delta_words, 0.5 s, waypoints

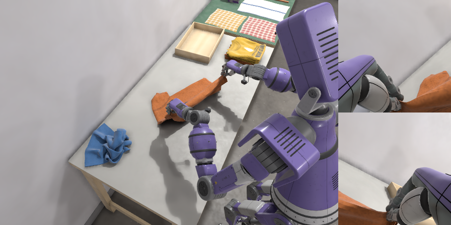R 318 940 1047, -31 88 35, -59 -47 66, 0, tips 17 42 125, 22 53 127, 5 52 124, -13 47 122. L 17 942 773, -31 88 35, 59 47 -65, 0, tips 12 -41 125, 22 -50 126, 4 -52 126, -13 -47 122. Base. Camera 1091, 0 78 63, 100 0 0

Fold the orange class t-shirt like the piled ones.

R right 25 down 35 near 28 tipnear 1 tipright 1t506545472i496470484m500489494r500500500 L right 25 down 35 near 28 tipnear 2 tipright 1t510455472i495528484m501514493r500499500 B500500500
